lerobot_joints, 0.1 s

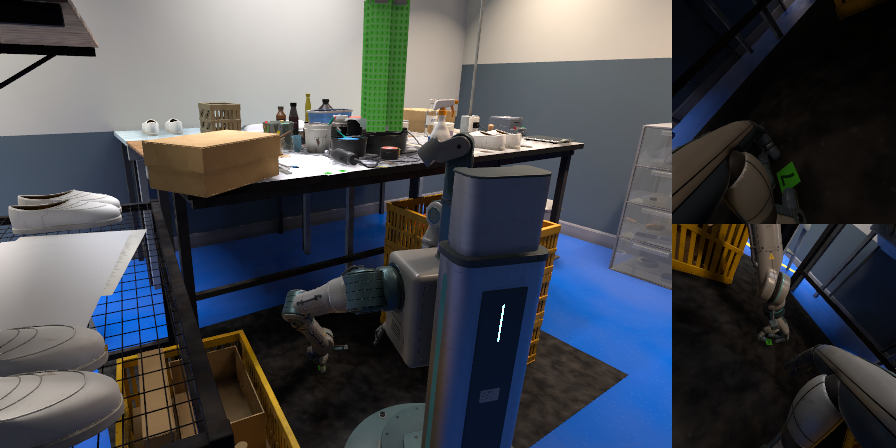R joints 115 -14 11 115 -34 42 -17, 422 -18 169, 1 1 -100, 71 70 1, 93, tips 15 -10 122, 24 103 119, 6 105 123, -8 32 78, -18 32 70. L joints 58 31 65 59 -157 -26 100, 577 205 3, 0 1 -100, -100 6 0, 20, tips 16 -21 105, 17 -76 105, 6 -36 87, -8 -31 78, -18 -32 71. Torso joints 250. Camera -800 504 1083, 92 -23 -32, -24 -97 1
{"right_j1.pos": 115.3, "right_j2.pos": -13.6, "right_j3.pos": 10.7, "right_j4.pos": 114.6, "right_j5.pos": -34.1, "right_j6.pos": 41.7, "right_j7.pos": -16.6, "right_grip.pos": 100, "right_thumb_x.pos": 15.0, "right_thumb_y.pos": -9.7, "right_thumb_z.pos": 121.8, "right_index_x.pos": 23.6, "right_index_y.pos": 103.4, "right_index_z.pos": 119.2, "right_middle_x.pos": 6.4, "right_middle_y.pos": 105.3, "right_middle_z.pos": 122.9, "right_ring_x.pos": -8.4, "right_ring_y.pos": 31.7, "right_ring_z.pos": 78.0, "right_little_x.pos": -18.4, "right_little_y.pos": 32.3, "right_little_z.pos": 70.4, "left_j1.pos": 57.8, "left_j2.pos": 31.1, "left_j3.pos": 64.7, "left_j4.pos": 59.2, "left_j5.pos": -156.9, "left_j6.pos": -25.7, "left_j7.pos": 100.0, "left_grip.pos": 22, "left_thumb_x.pos": 16.1, "left_thumb_y.pos": -20.6, "left_thumb_z.pos": 105.2, "left_index_x.pos": 16.8, "left_index_y.pos": -75.5, "left_index_z.pos": 105.1, "left_middle_x.pos": 6.4, "left_middle_y.pos": -36.5, "left_middle_z.pos": 87.0, "left_ring_x.pos": -8.5, "left_ring_y.pos": -31.5, "left_ring_z.pos": 78.0, "left_little_x.pos": -18.5, "left_little_y.pos": -32.0, "left_little_z.pos": 70.6, "t1.pos": 249.7}

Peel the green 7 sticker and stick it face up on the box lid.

{"right_j1.pos": 115.3, "right_j2.pos": -13.6, "right_j3.pos": 10.7, "right_j4.pos": 114.5, "right_j5.pos": -34.1, "right_j6.pos": 41.6, "right_j7.pos": -16.6, "right_grip.pos": 100, "right_thumb_x.pos": 14.8, "right_thumb_y.pos": -10.3, "right_thumb_z.pos": 121.5, "right_index_x.pos": 23.6, "right_index_y.pos": 103.5, "right_index_z.pos": 119.0, "right_middle_x.pos": 6.4, "right_middle_y.pos": 105.5, "right_middle_z.pos": 122.8, "right_ring_x.pos": -8.5, "right_ring_y.pos": 31.1, "right_ring_z.pos": 77.1, "right_little_x.pos": -18.2, "right_little_y.pos": 32.0, "right_little_z.pos": 70.8, "left_j1.pos": 56.9, "left_j2.pos": 30.1, "left_j3.pos": 64.9, "left_j4.pos": 57.3, "left_j5.pos": -157.7, "left_j6.pos": -24.8, "left_j7.pos": 100.2, "left_grip.pos": 22, "left_thumb_x.pos": 16.2, "left_thumb_y.pos": -20.4, "left_thumb_z.pos": 105.7, "left_index_x.pos": 16.8, "left_index_y.pos": -75.5, "left_index_z.pos": 105.1, "left_middle_x.pos": 6.3, "left_middle_y.pos": -36.9, "left_middle_z.pos": 86.8, "left_ring_x.pos": -8.5, "left_ring_y.pos": -31.4, "left_ring_z.pos": 77.5, "left_little_x.pos": -18.0, "left_little_y.pos": -32.3, "left_little_z.pos": 71.1, "t1.pos": 249.7}
